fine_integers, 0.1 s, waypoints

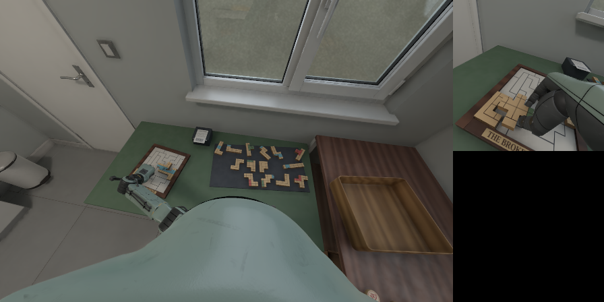R 453 577 63, 7 34 -94, 98 -18 0, 11, tips 21 35 148, 21 76 150, 8 54 76, -14 52 67. Base. Camera 102 11 941, 57 7 -82, 13 -99 0
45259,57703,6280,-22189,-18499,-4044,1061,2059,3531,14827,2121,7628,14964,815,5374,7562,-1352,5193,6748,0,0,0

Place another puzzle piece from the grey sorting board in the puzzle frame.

45035,58892,6060,-22628,-18043,-4120,0,2345,5535,14223,2395,5786,14369,812,5377,7554,-1351,5201,6751,-1,0,3
